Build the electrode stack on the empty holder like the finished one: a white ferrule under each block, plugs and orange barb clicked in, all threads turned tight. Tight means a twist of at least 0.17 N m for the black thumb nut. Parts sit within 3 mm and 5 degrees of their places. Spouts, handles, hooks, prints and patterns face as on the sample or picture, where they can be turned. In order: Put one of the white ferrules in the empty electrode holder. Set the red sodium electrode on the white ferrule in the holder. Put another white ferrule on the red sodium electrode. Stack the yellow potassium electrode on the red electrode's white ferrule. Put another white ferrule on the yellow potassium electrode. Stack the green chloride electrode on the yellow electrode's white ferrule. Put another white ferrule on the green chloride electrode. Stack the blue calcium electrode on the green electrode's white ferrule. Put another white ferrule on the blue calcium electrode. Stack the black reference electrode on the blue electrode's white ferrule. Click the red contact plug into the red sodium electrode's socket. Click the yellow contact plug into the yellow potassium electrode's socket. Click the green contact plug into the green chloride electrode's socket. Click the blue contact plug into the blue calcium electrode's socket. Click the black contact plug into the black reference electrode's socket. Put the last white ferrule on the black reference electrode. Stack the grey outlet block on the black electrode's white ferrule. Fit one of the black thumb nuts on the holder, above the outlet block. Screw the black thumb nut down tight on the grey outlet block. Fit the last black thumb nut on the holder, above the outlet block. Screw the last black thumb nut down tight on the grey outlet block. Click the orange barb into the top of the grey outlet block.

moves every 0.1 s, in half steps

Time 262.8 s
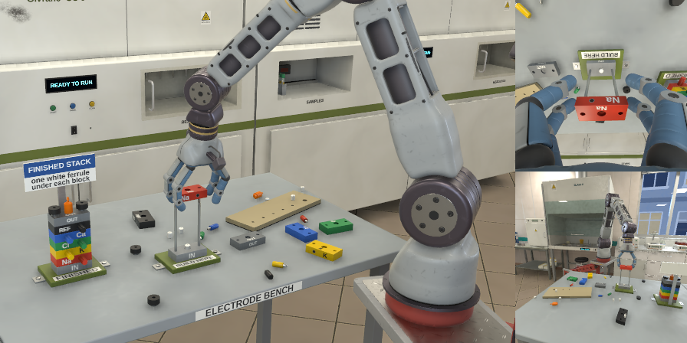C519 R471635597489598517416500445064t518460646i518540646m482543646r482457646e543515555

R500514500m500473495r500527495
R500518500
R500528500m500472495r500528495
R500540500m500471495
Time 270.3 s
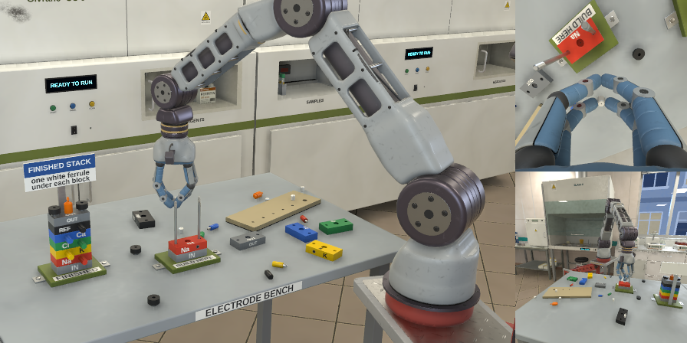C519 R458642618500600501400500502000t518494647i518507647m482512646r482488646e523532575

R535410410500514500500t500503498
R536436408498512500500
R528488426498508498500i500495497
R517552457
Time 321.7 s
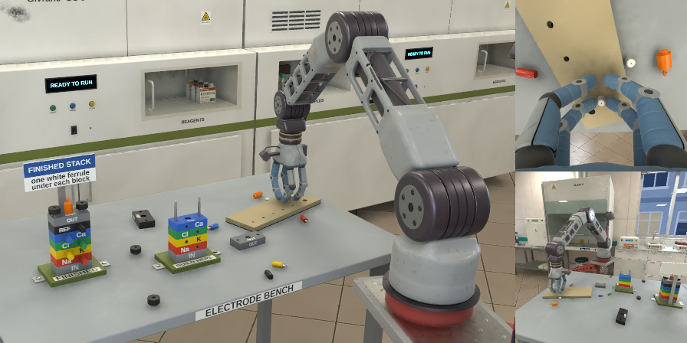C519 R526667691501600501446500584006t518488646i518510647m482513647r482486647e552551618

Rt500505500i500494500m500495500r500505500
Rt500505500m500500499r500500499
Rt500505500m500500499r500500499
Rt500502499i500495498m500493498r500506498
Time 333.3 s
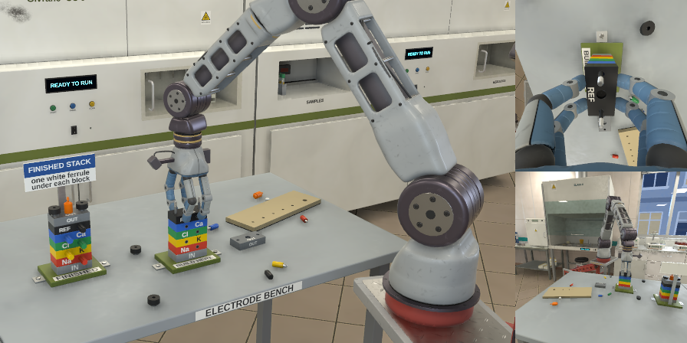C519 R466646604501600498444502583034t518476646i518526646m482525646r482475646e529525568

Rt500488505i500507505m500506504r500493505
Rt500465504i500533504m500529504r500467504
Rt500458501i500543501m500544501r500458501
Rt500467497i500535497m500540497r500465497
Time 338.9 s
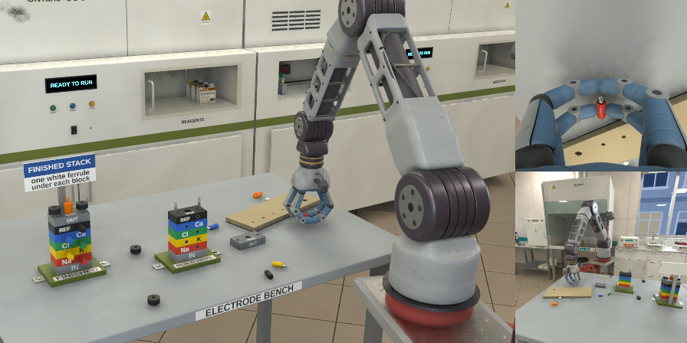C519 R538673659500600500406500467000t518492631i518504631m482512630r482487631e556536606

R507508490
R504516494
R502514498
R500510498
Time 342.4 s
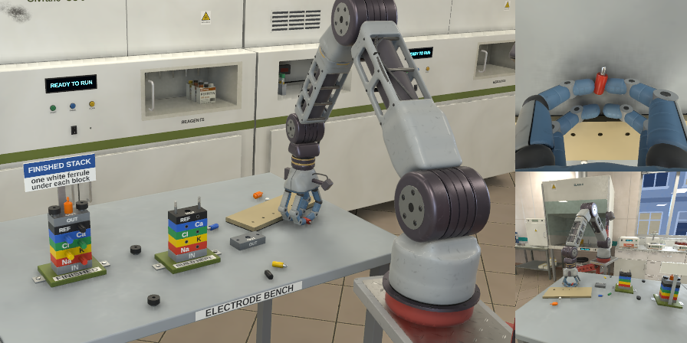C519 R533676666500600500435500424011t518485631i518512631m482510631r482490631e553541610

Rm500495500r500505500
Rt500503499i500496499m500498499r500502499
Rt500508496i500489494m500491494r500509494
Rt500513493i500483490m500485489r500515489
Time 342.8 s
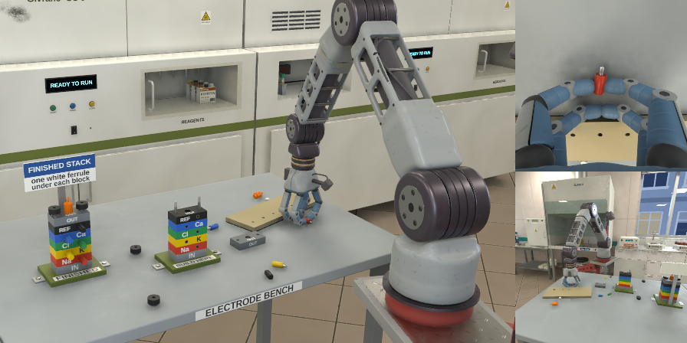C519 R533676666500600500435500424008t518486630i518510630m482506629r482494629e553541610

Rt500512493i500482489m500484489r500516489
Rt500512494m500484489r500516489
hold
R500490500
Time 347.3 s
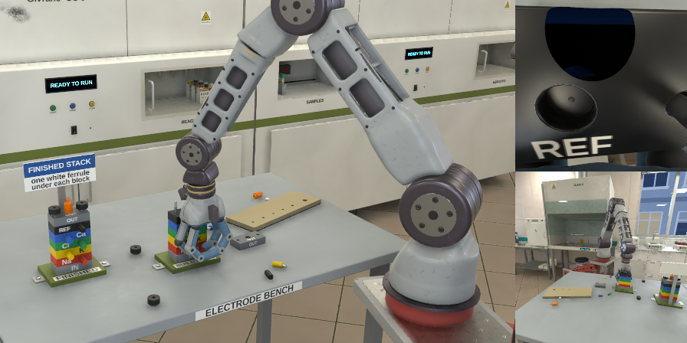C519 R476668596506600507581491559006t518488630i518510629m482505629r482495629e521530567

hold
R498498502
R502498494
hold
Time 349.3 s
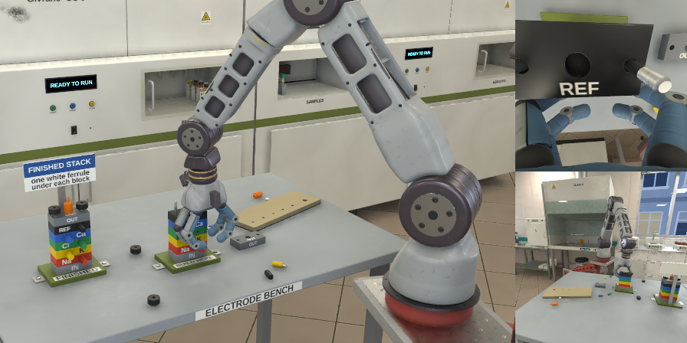C519 R477658596506600507580491559032t518476631i518524631m482522631r482477631e528524563

R524416503496450498500r500499500
R528438504494422498500
R528462502492402496500
R532482504492394496500
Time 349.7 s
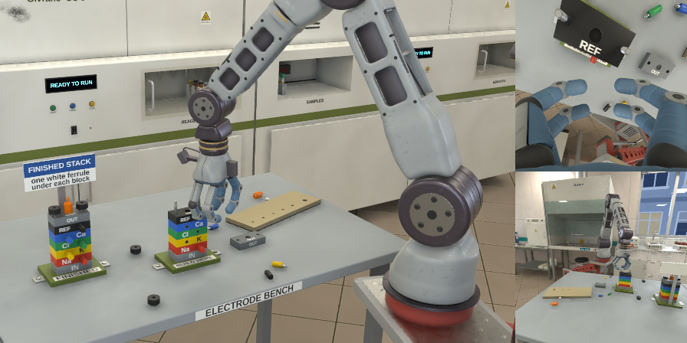C519 R483645596505600506540493591031t518476631i518524631m482524631r482477631e539517560

R538494504492392496500
R538504504492392498500
R536514504494392498500
R534518506494392498500
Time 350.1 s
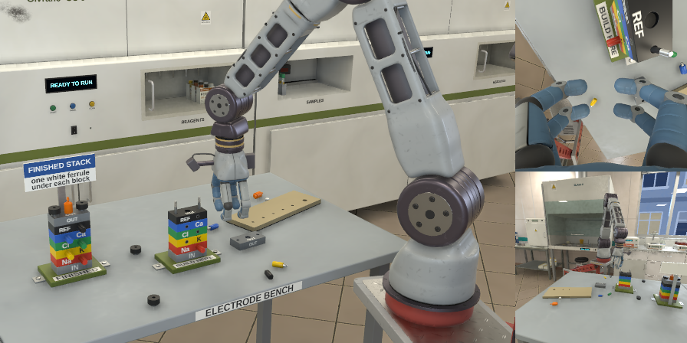C519 R490645597503600504464498593031t518476631i518524631m482524631r482477631e544515560

R532522504494392498500
R532524504494392498500
R530526502496390500500
R528526502496390500500
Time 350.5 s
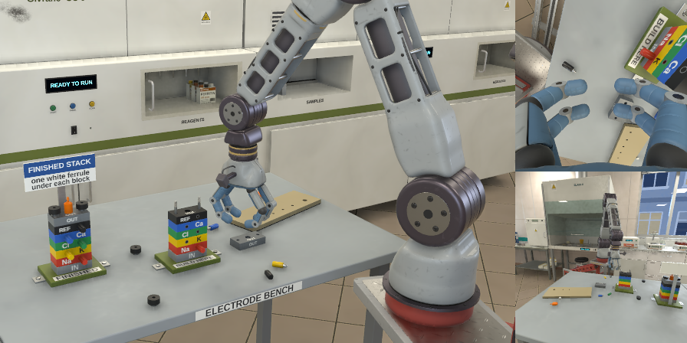C519 R497650598502600502409501541031t518476631i518524631m482524631r482477631e545515562

R526526504496392500500
R526528504496392498500
R528530504498392500500
R526532502498392500500
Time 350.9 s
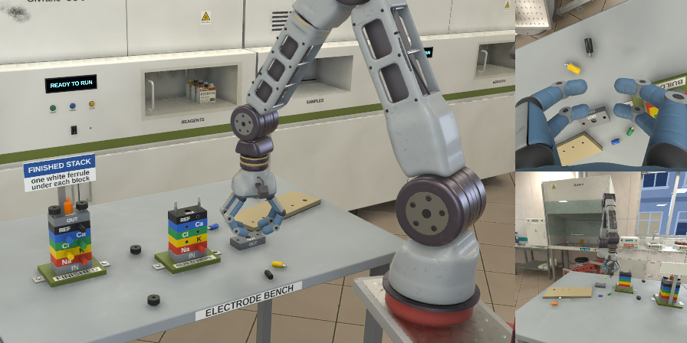C519 R503656598502600500407502464031t518476631i518524631m482524631r482477631e544516565

R526530502498392500500
R524530503498392500500
R524530503498394502500
R522536501498408502500
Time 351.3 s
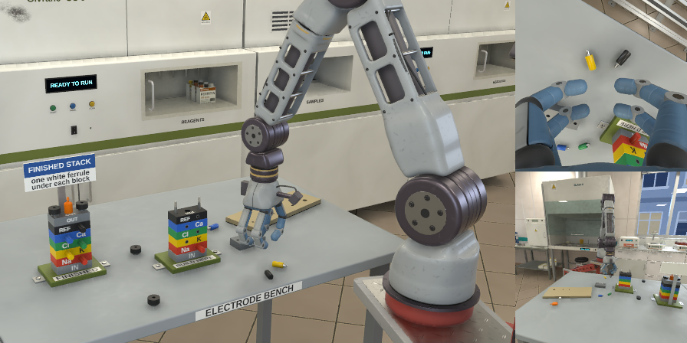C519 R508662599501600500458500409031t518476631i518524631m482524631r482477631e543518569

R520536501500428500500
R514534501500458500500
R508526500500484500500
R502514500
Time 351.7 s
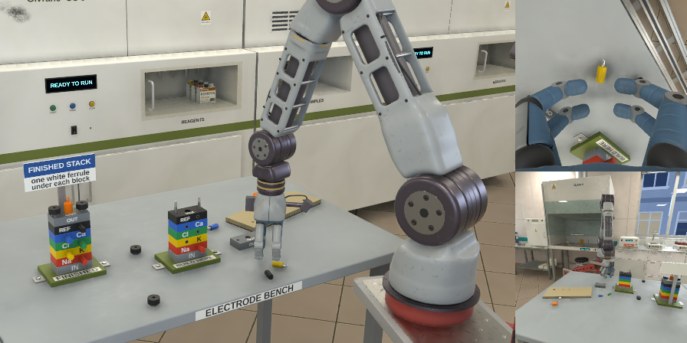C519 R511669599501600499492499400031t518476631i518524631m482524631r482477631e540521573

R500504500
hold
hold
R500512500t500504500i500496500m500497500r500504500
R500526498502498502500t500505500i500495500m500495500r500505500
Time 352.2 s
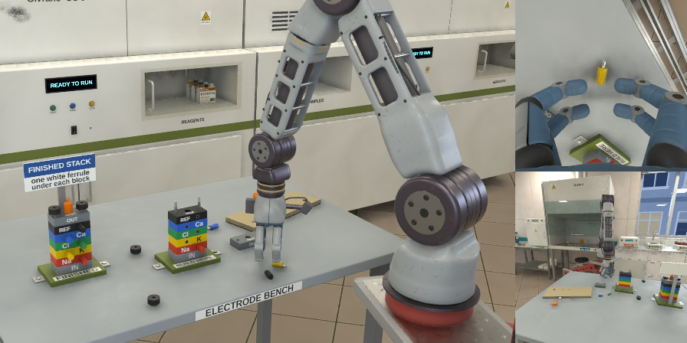C519 R511670599501600499492499400030t518477631i518523631m482523631r482477631e539522574

R500530498t500505500i500495500m500495500r500505500
R500524498i500495500m500495500r500505500
R500516500t500502500i500495500m500495500r500505500
R500510500t500502500i500495500m500495500r500505500
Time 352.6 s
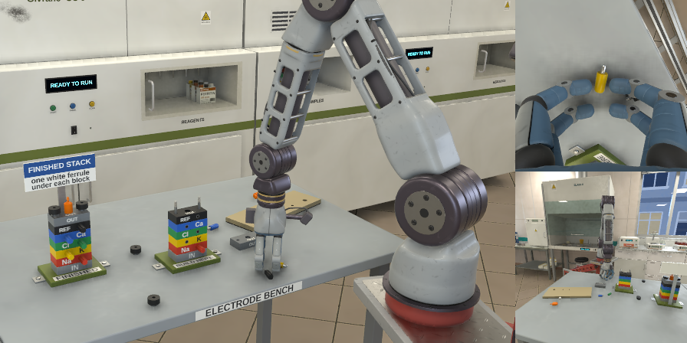C519 R511676599500600500493500400018t518482631i518517631m482517631r482484631e535525577

Rt500503500i500495500m500495500r500505500
R500502500t500504500i500495500m500495500r500505500
Rt500504500i500495500m500495500r500505500
Rt500499500i500499500m500495500r500505500
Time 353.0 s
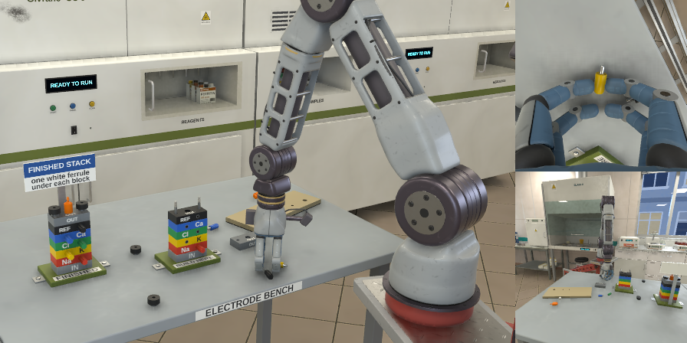C519 R511676599500600500493500400010t518486631i518512631m482511631r482489631e535525577

Rm500495500r500505500
Rm500495500r500505500
Rt500503499i500496498m500497498r500503498
Rt500509496i500489494m500492494r500508494
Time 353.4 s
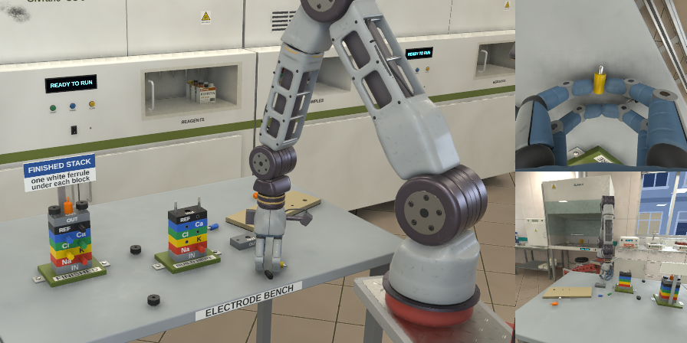C519 R511676599500600500493500400011t518485631i518511631m482507631r482494631e535525577

Rt500513493i500483490m500486489r500515489
Rt500512493i500483489m500485489r500516489
Rt500512493i500481489m500484490r500516489
R500498500
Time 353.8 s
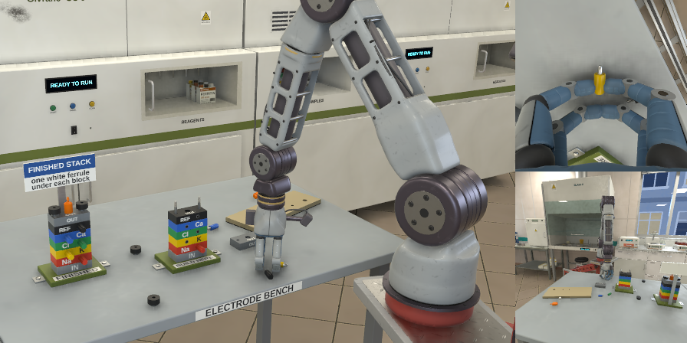C519 R511676599500600500493500400007t518487630i518510630m482506629r482495629e535526577

R498492500i500482489
R494484498500504500500
R486474493500520500500
R477470489500544500500
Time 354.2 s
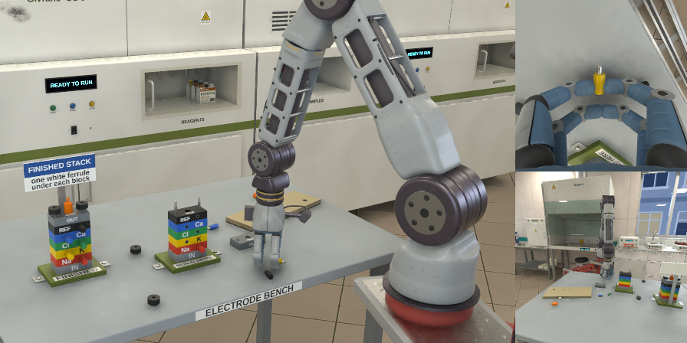C519 R510673598500600500487500401007t518487630i518510630m482505629r482495629e536524575

R473474486498574500500
R473482488498596502500
R473488486498608502500
R473488486498612500500
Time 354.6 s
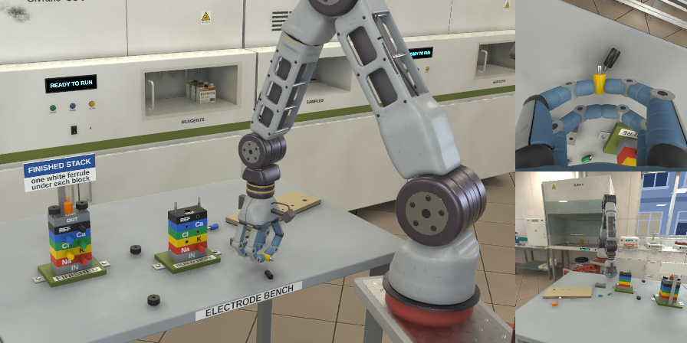C519 R505669596499600500438499421007t518487630i518510630m482505629r482495629e537522571

R471490486498614500500
R471492486498614502500
R471494484496614502500
R471494486496612500500
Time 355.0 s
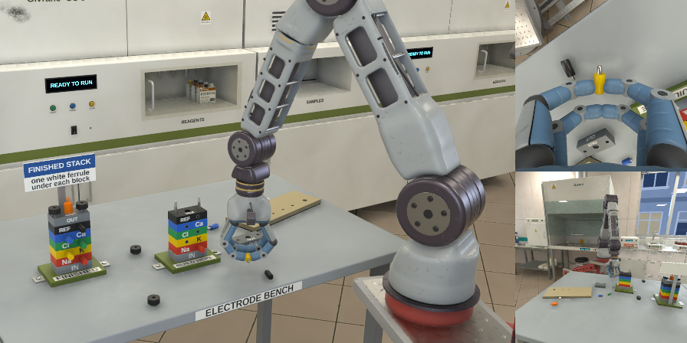C519 R498667592498600499400498502007t518487630i518510630m482505629r482495629e535522568

R471496486496612500500
R471496486496614500500
R471496484496614500500
R471496486496612500500
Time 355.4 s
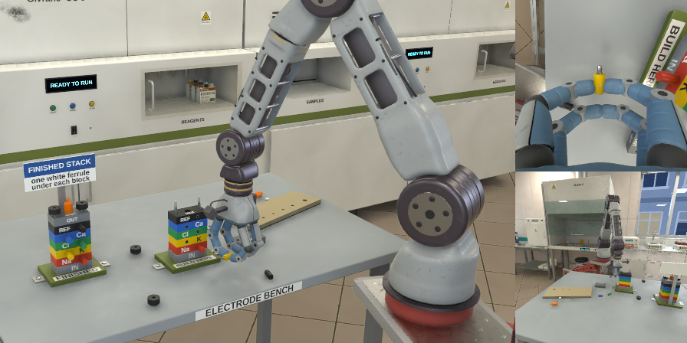C519 R492666589498600498433500575007t518487630i518510630m482505629r482495629e533522566

R471496484496612500500
R471496486496614500500
R469496486494614500500
R471496486494612500500
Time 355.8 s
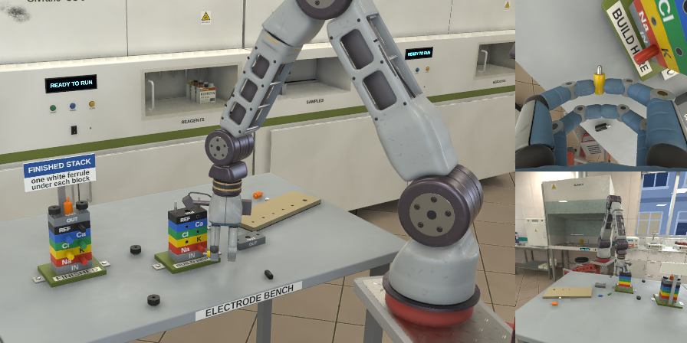C519 R485665586496600497509503600007t518487630i518510630m482505629r482495629e531523564

R471496486494612498500
R469494488494608498500
R464496492496590500500
R464496498498564500500
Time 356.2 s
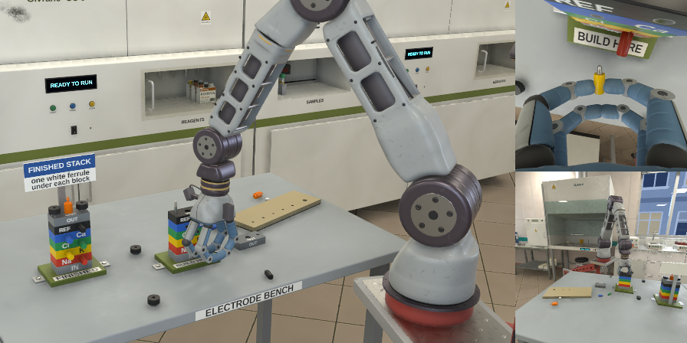C519 R479664584495600497574506567007t518487630i518510630m482505629r482495629e528524562

R472498502498534500500
R484498505
R494500506500502500500
hold
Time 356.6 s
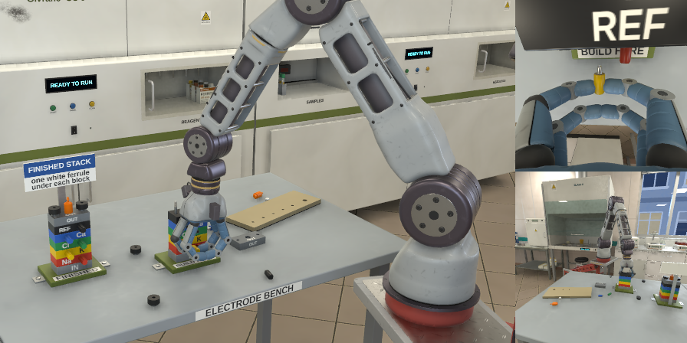C519 R474664584495600497584506555007t518487630i518510630m482505629r482495629e526525563

hold
hold
R495498510504496502500t501517489i499476483m500479484r500522483
R491498519506494504500t501518487i499475481m500477482r500523481
R486498525506494502500t501519488i499474481m500476482r500524481
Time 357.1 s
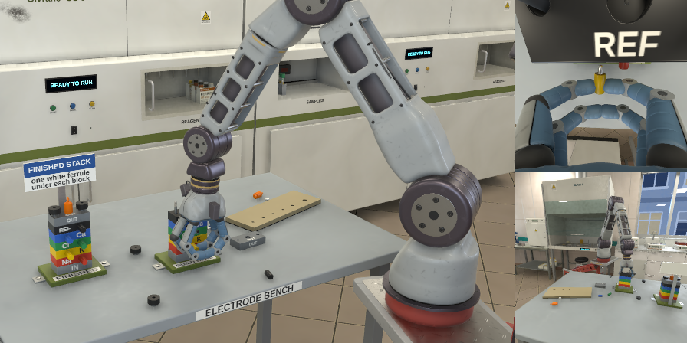C519 R474664587494600499582506556006t519488630i518510630m482505629r482495629e526525563

R487500523i499473481
R489500517500500500500
R493500516
R491500515
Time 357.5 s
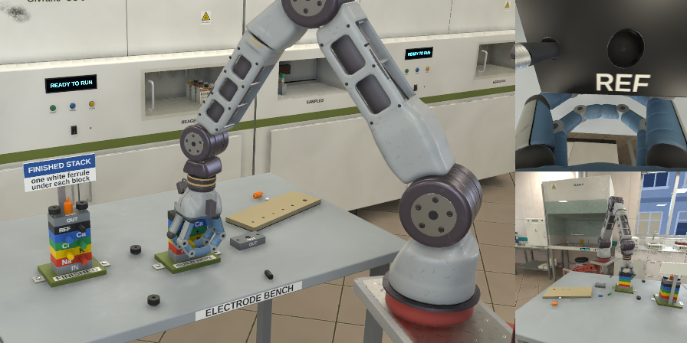C519 R472664590494600500582505558006t520488630i518510630m482505629r482495629e525526564

R487500519
R485498523
R491498517
hold
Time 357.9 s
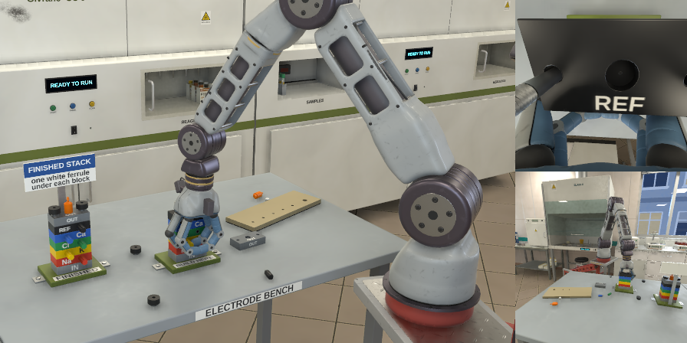C519 R470664592494600500581505558006t520488631i518509630m482505629r482495629e525527566

R493498510
R498498502
R502498496
R502498496
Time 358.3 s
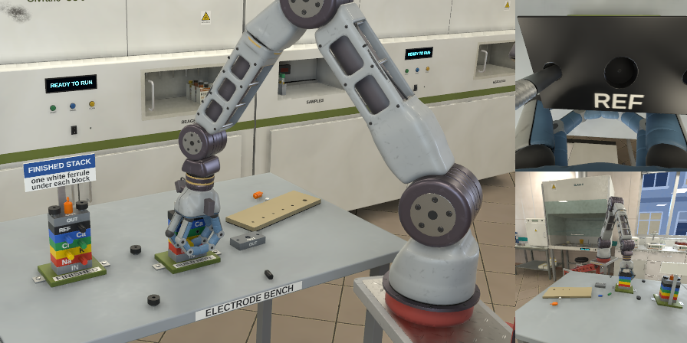C519 R471664592493600500581505558006t520488631i518509630m482505629r482495629e525527565

hold
hold
Rt499510494i500485491m500487492r500514491
R500500500t500499500i500499500m500499500r500501500
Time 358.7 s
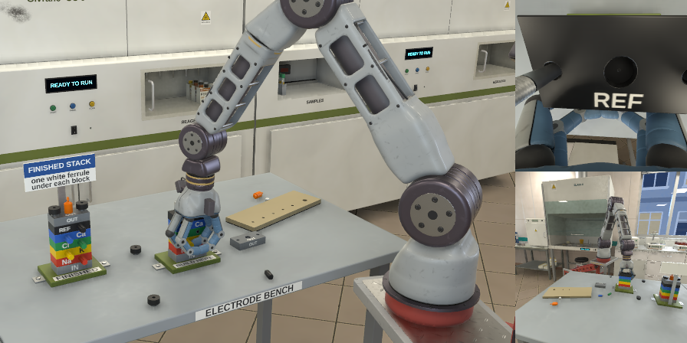C519 R471664592494600500582505557007t520487631i518510631m482505629r482495630e525527565

Ri500499500m500500501r500500501
Ri500500499m500501500r500500499
R500500500t500500499i500500499r500500499
Rm500500499r500499499
Rt500496499i500504499m500504499r500496499
R500498500t499492499i500509499m500511500r500489500
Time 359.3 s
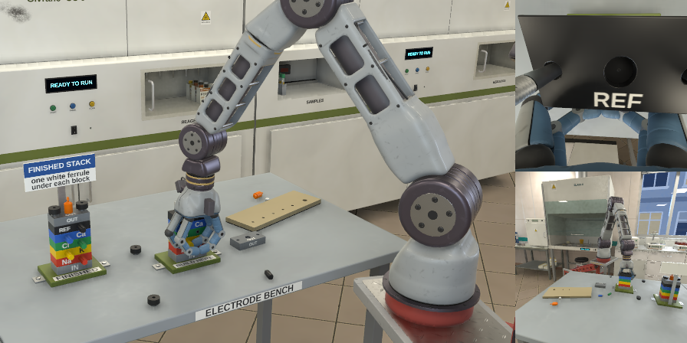C519 R471664592494600500582505557011t520485631i518512631m482507630r482492630e525527565

R500488500t499488501i500513500m500514501r500486501
R500472502t499493501i500509501m500512501r500488501
R500446502t499498500
R500420504t500502499i500501500m500504500
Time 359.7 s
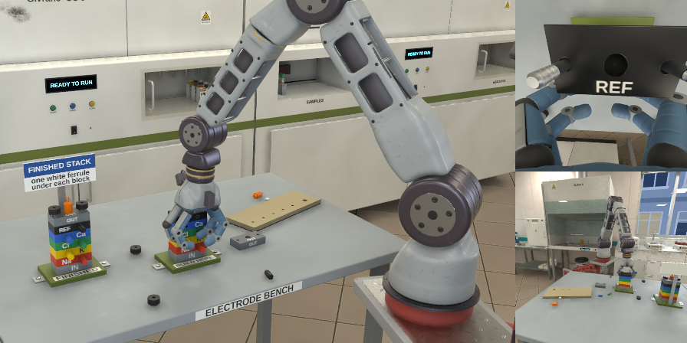C519 R471658592494600500582505557033t519474631i518523631m482522631r482478631e529524564

R500394508
R499380516500494498500r500499500
R499384524502462498500
R498400534504428500500
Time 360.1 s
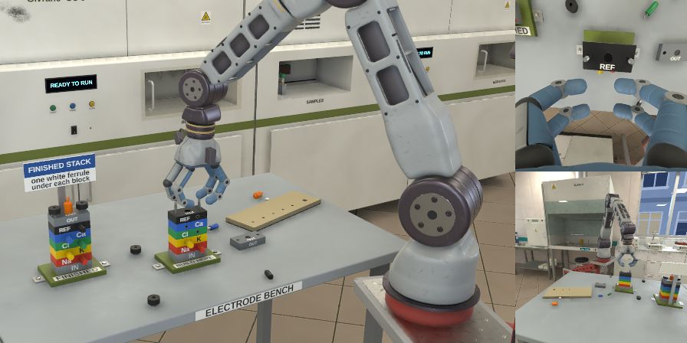C519 R471635595494600500575505566031t519476630i518523631m482523631r482477631e540516559

R499428548504406500500
R501454558504398500500
R498488566504394500500
R498514570504392500500
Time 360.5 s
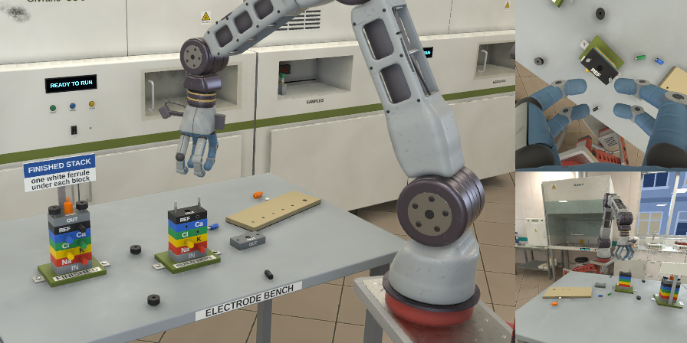C519 R470624606494600498514503599031t519476630i518523631m482524631r482477631e543516562

R498536568504390498500
R498544562506390498500
R499552558506390500500
R499556556504390500500
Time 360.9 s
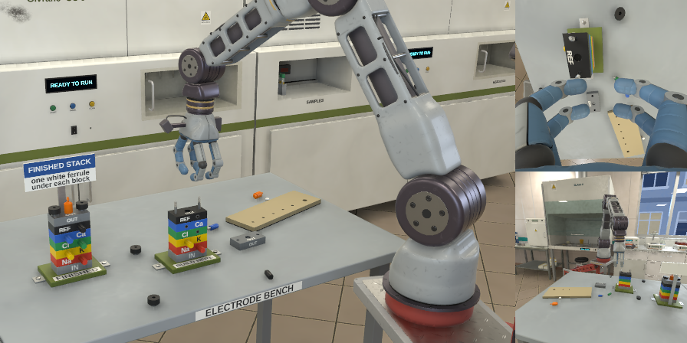C519 R470632620496600497439500579031t519476630i518523631m482524631r482477631e536523571

R499558552504390500500
R499560548506392500500
R499562546506392500500
R497564546504390498500
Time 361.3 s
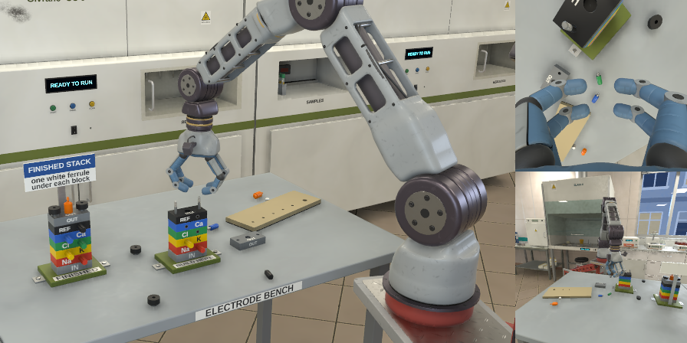C519 R469645630498600498401498512031t519476630i518523631m482524631r482477631e530530580

R498566540504390498500
R498570534504398500500
R500576528502424500500
R501580520502454500500
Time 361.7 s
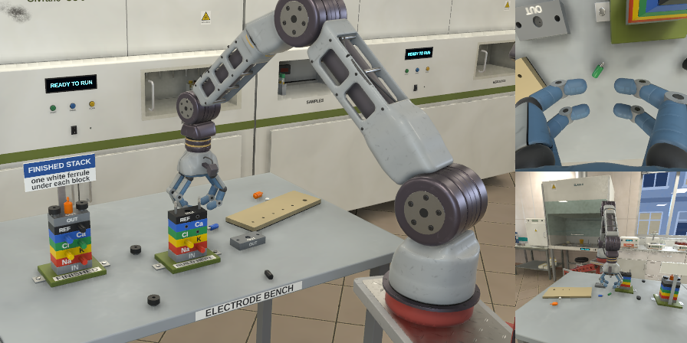C519 R469660638500600499416499446031t519476630i518523631m482524631r482477631e524540588

R499562510502478500500
R498538504
R498518500
hold
